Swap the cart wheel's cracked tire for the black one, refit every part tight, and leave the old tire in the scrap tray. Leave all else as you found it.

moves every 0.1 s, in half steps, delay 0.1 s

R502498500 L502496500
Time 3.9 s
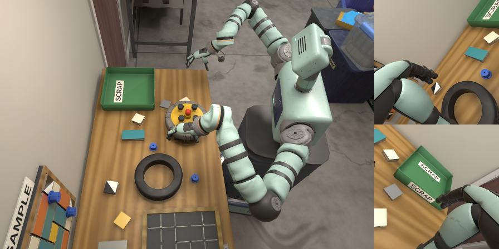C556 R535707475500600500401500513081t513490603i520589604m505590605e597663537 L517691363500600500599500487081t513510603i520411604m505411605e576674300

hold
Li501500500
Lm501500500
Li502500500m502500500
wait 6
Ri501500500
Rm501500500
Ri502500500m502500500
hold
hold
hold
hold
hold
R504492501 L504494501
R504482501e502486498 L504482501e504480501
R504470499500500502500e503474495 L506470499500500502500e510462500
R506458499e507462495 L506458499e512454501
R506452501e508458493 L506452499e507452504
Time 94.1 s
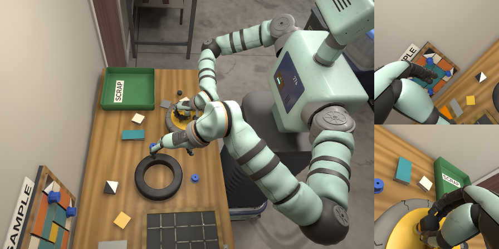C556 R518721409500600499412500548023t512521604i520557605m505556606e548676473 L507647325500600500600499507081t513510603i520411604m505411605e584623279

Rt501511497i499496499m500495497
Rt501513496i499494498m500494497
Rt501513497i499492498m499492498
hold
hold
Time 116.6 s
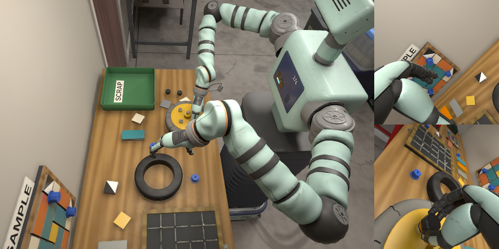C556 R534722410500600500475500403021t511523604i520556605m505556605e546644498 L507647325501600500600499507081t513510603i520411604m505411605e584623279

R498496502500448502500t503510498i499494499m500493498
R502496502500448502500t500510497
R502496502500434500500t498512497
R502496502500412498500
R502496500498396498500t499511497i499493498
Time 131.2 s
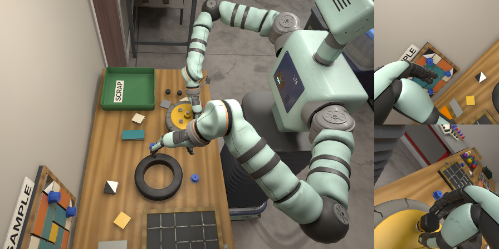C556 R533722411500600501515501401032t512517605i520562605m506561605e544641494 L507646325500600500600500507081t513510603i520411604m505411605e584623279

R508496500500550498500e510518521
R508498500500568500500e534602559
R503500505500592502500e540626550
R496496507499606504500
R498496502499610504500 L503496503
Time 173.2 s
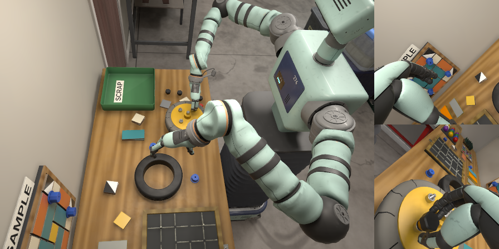C556 R532722427500600501481501402032t513517605i520562605m506561605e558649512 L507647325500600500600500507081t513510603i520411604m505411605e584623279

R502498500500602502500e543596509
R500496502499608504500
R500496500499610504500
R500496500502612502500
R500498500502610502500t500505500i500496500m500496500
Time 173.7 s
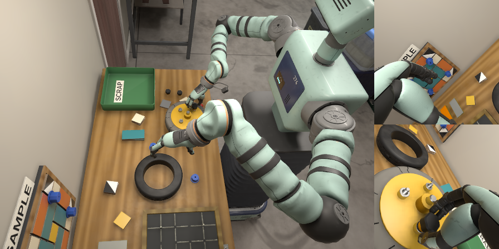C556 R533721427501600500407501463032t513517605i520562605m506561605e566671512 L507646326500600500600500507081t513510603i520411604m505411605e584623279

R502498498502602502500t500506500i500495500m500495500
R504498499504592501500t500506500i500495500m500495500e517592401
R504496499504558501500t500501500i500495500m500494500
Rt501503499i500499499m500499499
R502498502502504500500t501509498i499497499m500496498
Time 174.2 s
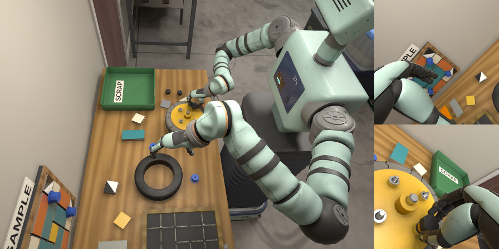C556 R533721427500600499407500537024t512521605i520557606m506557606e568694491 L507647325500600500600500507081t513510603i520411604m505411605e584623279

R503498503502498500500t502514496i499495498m500494497
R503498503502468500500e489472534
R502498502500426500500t501510497i499496499m499495498
R500496502500402500500t500510497i499494499m499494498
R500496502500392498500t500511497
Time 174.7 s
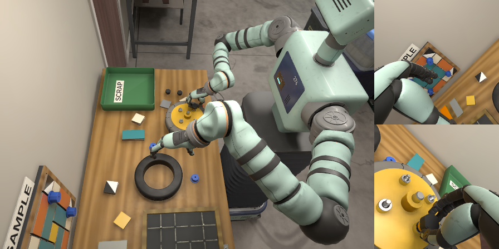C556 R533722427500600501400500503022t514523604i520558605m505557605e566687498 L507647325500600500600500507081t513510603i520411604m505411605e584623279

R502498502498388498500t500513497i500493499m500494498
R502498500498388500500
R502498500498392500500
R504498501498396498500
R502496502498400498500
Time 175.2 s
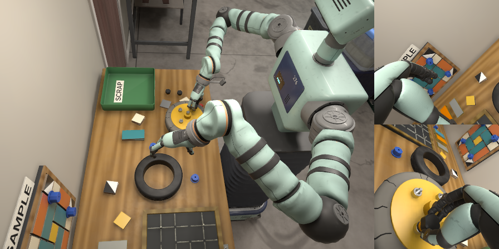C556 R533722427500600501447501415021t513523604i521557605m505557605e565663515 L507647325500600500600500507081t513510603i520411604m505411605e584623279

R500496502498402500500
R498496502500402500500
R500496500498396500500
R502496498498390500500
R502496498498388500500
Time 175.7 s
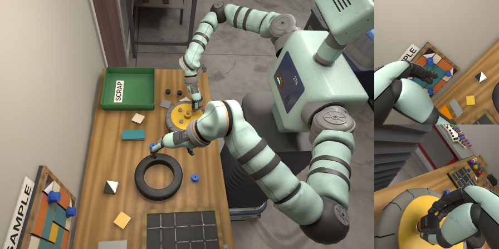C556 R532721427500600500540500408021t513523604i521557606m505557605e555654509 L507647325500600500600500507081t513510603i520411604m505411605e584623279

R502496498500390498500
R502496498502390500500
R504496499502390500500
R504496499502390500500
R504496501502390500500
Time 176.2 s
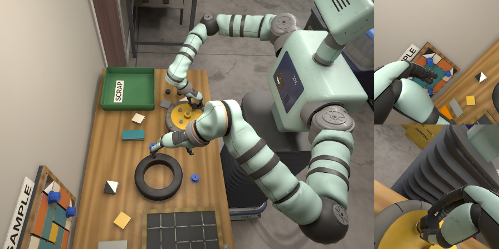C556 R532721426501600499599499488021t514523605i521557606m505556605e544656488 L507647325500600500600500507081t513510603i520411604m505411605e584623279

R504496501502390500500e478484430
R504496501502404502500t499508498i499496499m500496499
R504496501502446502500t500502500i500499500m500499500e492488470
R503496503500484500500t500499500i500501500m500501500
Rt499499500i500501500m500502500
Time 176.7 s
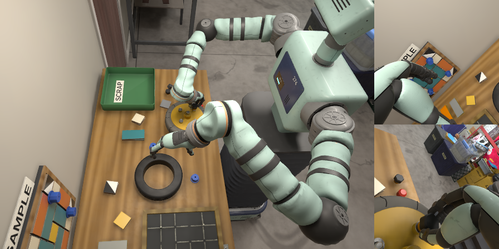C556 R533721426500600500580500560023t514522605i521558606m505557606e539653474 L507647325500600500600500507081t513510603i520411604m505411605e584623279

R502498502500512500500t499499500i500502500m500502500
R502498502502554500500t499498500i500503500m500503500
R502498502502592500500t500496500i500504500m500503500
R502498502500606502500
R501498504500608502500t500498500
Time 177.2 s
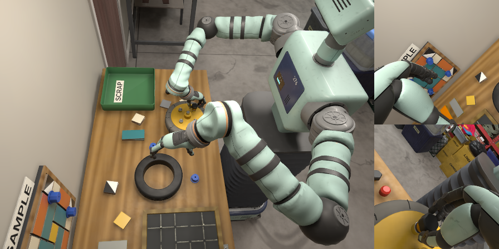C556 R533721426500600500599500516030t514518605i521562606m505560605e540653478 L507647325500600500600500507081t513510603i520411604m505411605e584623279

R501498506500610500500t499499500i499500500
R501498504498610500500
R502498502498608500500e542496581
R502498502500610500500
R503498503500610502500m501501500
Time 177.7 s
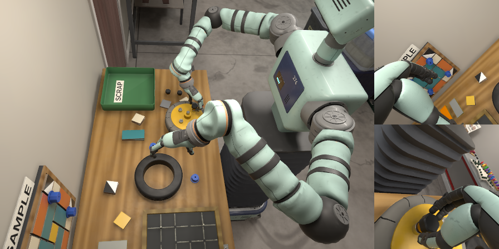C556 R532721427500600501563500422032t513517605i520562606m505561605e549655500 L507647325500600500600500507081t513510603i520411604m505411605e584623279

R503498505500606502500
R503498503500598502500
R504496499498590502500e524492530
R507496497498588500500e539550529
R506498499500594500500e546586522
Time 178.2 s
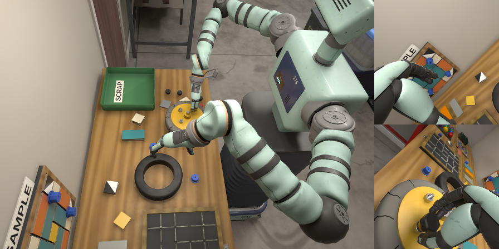C556 R533721427500600501474501403033t513517605i520562606m506562606e558650513 L507647325500600500600500507081t513510603i520411604m505411605e584623279

R502498502500602502500
R500496502499608504500
R500496500501612504500
R500496498502612502500
R500496498502606502500t500507500i500493500m500494500
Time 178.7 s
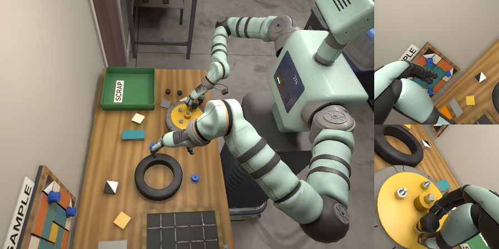C556 R533721427501600500405501470033t513517605i520562606m506562606e565672511 L507646325500600500600500507081t513510603i520411604m505411605e584623279

R502498500503598503500
R504498501504582501500t500507500i500493500m500494500
R504496499502544500500t500501499i500498499m500494499
Rt501505499i499496499m500498499
Rt502510497i499493498m499495498
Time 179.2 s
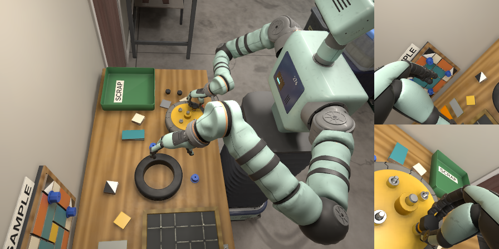C556 R533721427500600499407501537024t512521605i520557606m506557606e568694490 L507647325500600500600500507081t513510603i520411604m505411605e584623279

R502498500502500500500t502515496i499491498m499493497
Rt502515496
hold
R503498503502490500500t502515496i498491498
R503498503500454500500i498491497m500493497e487456552
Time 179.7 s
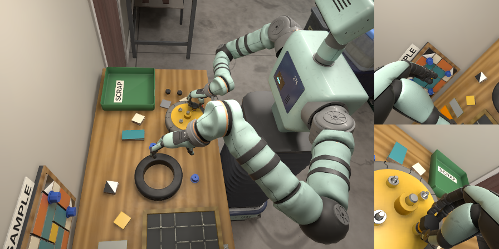C556 R533721427500600500407500537021t512522604i521556606m505556605e568695489 L507647325500600500600500507081t513510603i520411604m505411605e584623279

R502496502500418500500t502513497m500494498
R502496502500398500500t502514496
R502496502498392498500t502516496m500493498
R502496502498388498500
R504496501498388500500
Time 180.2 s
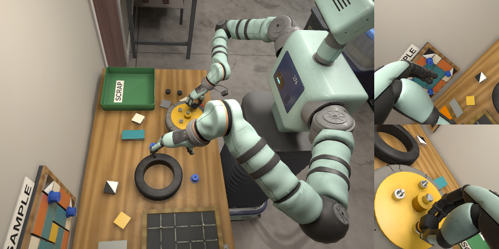C556 R533721427500600501411501455021t514523605i520557606m505556605e566675509 L507647325500600500600500507081t513510603i520411604m505411605e584623279

R504496501498394500500
R502496500498400498500t500514495i499489497m500493497
R500494502498430500500
R500492502498470500500
R502492500498492500500
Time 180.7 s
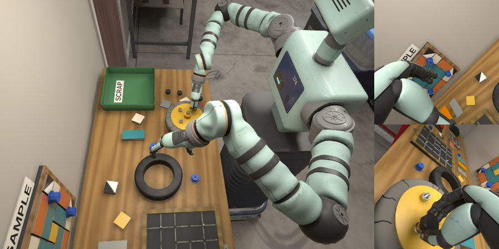C556 R532721427499600500473500404021t512522604i521556605m505556605e562655515 L507647325500600500600499507081t513510603i520411604m505411605e584623279

R502486500498498500500t501511498i498493499m500496499
R504478501
R502472500
R500474500i499493498
R502478500
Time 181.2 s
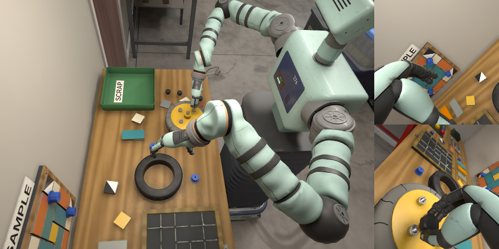C556 R532716427500600499475499403022t512522605i520556606m505556605e561652516 L507647325500600500600500507081t513510603i520411604m505411605e584623279

R504486501
hold
hold
R502492509500504500500
R504488519500510500500
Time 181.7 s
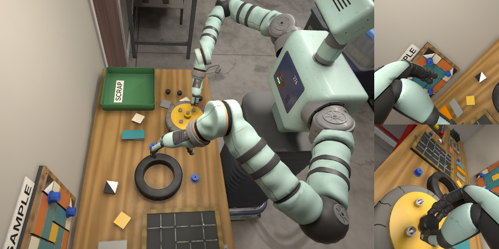C556 R533714427500600499474499403022t512522605i520556606m505556605e561650516 L507647325500600500600500507081t513510603i520411604m505411605e584623279

R510500541500520500500
R513518564500528500500
R515534581500534500500
R516546589502538500500
R516554589502540500500
